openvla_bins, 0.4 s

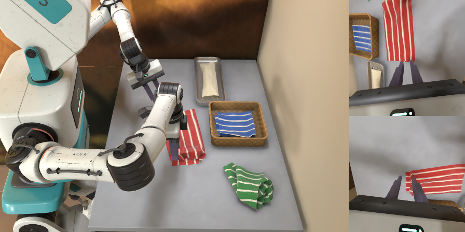R 3 119 1138, 6 71 71, 6 -71 70, 36. L -54 -55 1318, 36 68 64, -90 43 5, 22. Base. Camera 938, 0 -73 -68

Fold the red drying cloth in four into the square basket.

137 126 110 129 158 160 67 137 132 119 115 93 109 54 128 128 128
